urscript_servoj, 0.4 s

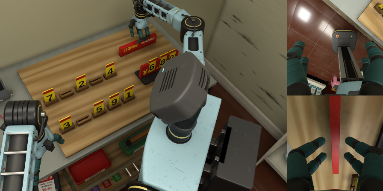R joints 75 83 -83 59 -88 82 10, 393 -658 98, 0 0 -100, -82 57 0, 37, tips 18 -26 131, 19 27 131, -19 27 131, -19 -27 131. L joints 132 49 -103 114 -57 97 -26, 378 162 333, 0 0 -100, 0 -100 0, 112, tips 19 66 131, 19 -66 131, -19 -66 131, -19 66 131. Torso joints 703. Base. Camera 61 410 1115, 14 -58 -80, -93 -35 9
servoj([1.3143, 1.4536, -1.4515, 1.0285, -1.5280, 1.4364, 0.1783]) # right
rq_move(171) # right
set_thumb([0.018, -0.026, 0.131]) # right
set_index([0.019, 0.027, 0.131]) # right
set_middle([-0.019, 0.027, 0.131]) # right
set_ring([-0.019, -0.027, 0.131]) # right
servoj([2.3081, 0.8494, -1.7915, 1.9889, -0.9955, 1.6915, -0.4486]) # left
rq_move(0) # left
set_thumb([0.019, 0.066, 0.131]) # left
set_index([0.019, -0.066, 0.131]) # left
set_middle([-0.019, -0.066, 0.131]) # left
set_ring([-0.019, 0.066, 0.131]) # left
set_torso([0.703])
set_base([0.000, 0.000, 0.0000])

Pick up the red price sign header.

servoj([1.2400, 1.4238, -1.4799, 0.9884, -1.4814, 1.3444, 0.1605]) # right
set_thumb([0.018, -0.027, 0.131]) # right
set_base([0.000, 0.000, 0.0003])
